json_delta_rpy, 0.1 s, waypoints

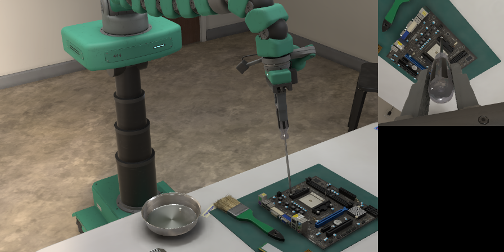R 834 52 236, 20 2 -98, -85 49 -16, 27. Camera 1759 -755 846, -77 44 -46, 52 85 -4

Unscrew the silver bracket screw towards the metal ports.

{"arm": {"position": {"x": 3.0, "y": 1.2, "z": -1.4}, "rotation": {"roll": -9.0, "pitch": 3.5, "yaw": 48.5}, "grip": 0.00}}
